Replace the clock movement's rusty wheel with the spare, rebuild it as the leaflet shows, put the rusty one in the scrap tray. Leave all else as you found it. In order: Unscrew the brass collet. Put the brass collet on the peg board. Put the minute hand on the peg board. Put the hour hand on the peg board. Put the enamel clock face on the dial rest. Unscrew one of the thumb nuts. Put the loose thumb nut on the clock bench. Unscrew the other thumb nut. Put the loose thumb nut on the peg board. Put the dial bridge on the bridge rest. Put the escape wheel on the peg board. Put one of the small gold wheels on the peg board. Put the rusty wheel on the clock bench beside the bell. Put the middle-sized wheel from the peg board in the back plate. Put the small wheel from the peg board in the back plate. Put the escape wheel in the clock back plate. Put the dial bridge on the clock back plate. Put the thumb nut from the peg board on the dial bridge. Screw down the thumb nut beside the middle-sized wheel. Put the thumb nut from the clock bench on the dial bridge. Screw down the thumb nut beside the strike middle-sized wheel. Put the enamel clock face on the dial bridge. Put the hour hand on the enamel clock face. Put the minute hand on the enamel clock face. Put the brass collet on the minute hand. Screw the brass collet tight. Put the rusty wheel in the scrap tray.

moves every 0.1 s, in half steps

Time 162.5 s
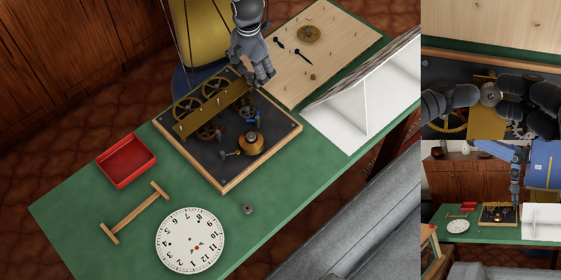C557 R498752462500600500575500434015t500477659i515514660m485516660e395635454

R500498502500412500500t500505498i500497498
R502496502500406500500i500496498m500495498e500490504
R502496502500406500500t500506498
R502498502500404500500e500488506
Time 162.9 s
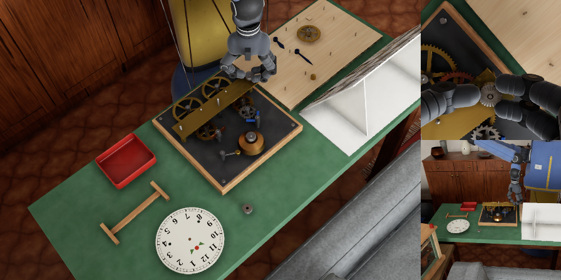C557 R498752462500600500600500500014t500477659i515513660m485515660e396632455

R500498502500404500500t500506497
R502496502500404500500
R502498502502404500500e502490504
R502498502500404500500
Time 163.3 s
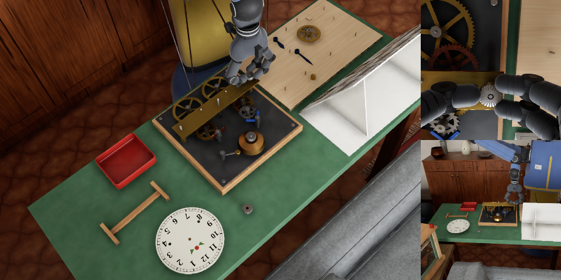C557 R497752462500600500574500568014t500478658i515514660m485515660e396629457

R502496502500406500500
R502496502500406500500e502490506
R502498502500404500500
R502498502500404500500e504488506
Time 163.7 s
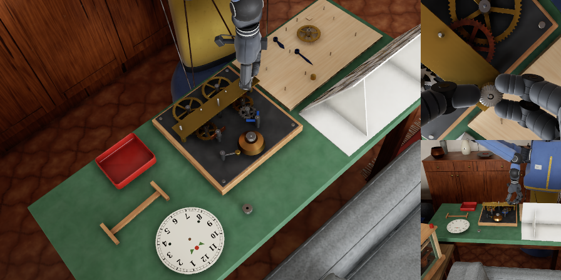C557 R497752462500600500510500600014t500478658i515514660m485515660e397627458

R504496502500404500500
R504496504498404500500e504488506
R502498504500404500500
R502498504500404500500e502490506
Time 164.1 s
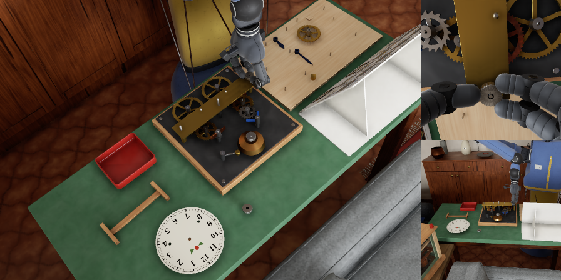C557 R498752462500600500440500580014t500478658i515514660m485515660e398624460

R502498504500404500500
R502496504500404500500e502488506
R502498504500406500500
R502498504500406500500e502486506
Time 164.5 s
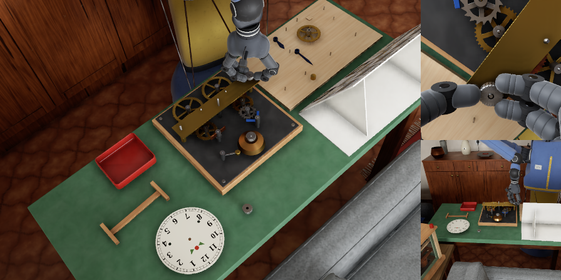C557 R498752462500600500402500519014t500478658i515514660m485515660e399620461

R502498504500404500500
R502498504500404500500
R500498504500404498500e500490506
R500498504500404498500
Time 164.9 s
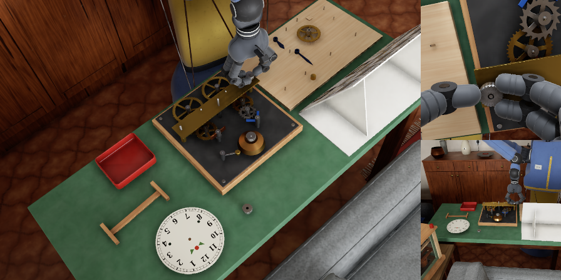C557 R498752462500600501410501456014t500478658i515514660m485515660e400617463

R500498504500404500500
R500498504500406500500e506488508
R500498504500406500500
R500496504500404500500
